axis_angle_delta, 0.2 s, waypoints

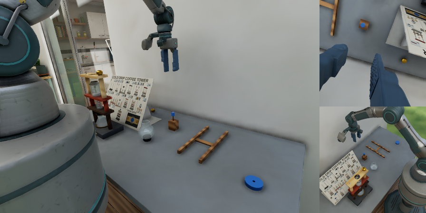R 669 -36 314, 0 -1 -100, 16 99 -1, 44. Base. Camera -88 -460 423, 79 51 -34, 52 -85 -7

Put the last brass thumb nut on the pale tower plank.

position: 0.0 0.0 0.0; rotation: -0.98 0.12 -0.15 0.1
base: 2.6 5.4 0.0
